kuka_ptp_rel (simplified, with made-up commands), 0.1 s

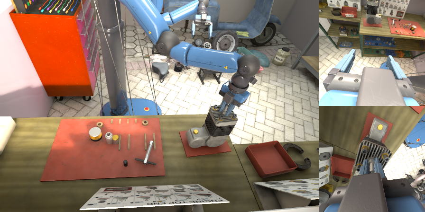R joints 10 47 57 0 -104 102, 677 -324 235, 0 0 -100, -92 38 0, 20. L joints 30 -6 126 63 -111 -68, 408 189 277, 33 -77 -54, -92 -39 0, 94. Torso joints 775. Base. Camera 612 -946 803, -24 65 -72, 90 43 8

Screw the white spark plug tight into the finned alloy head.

R: PTP_REL {A1 0.00, A2 0.13, A3 -0.28, A4 0.05, A5 0.12, A6 11.74}
R: GRIP(0.0)
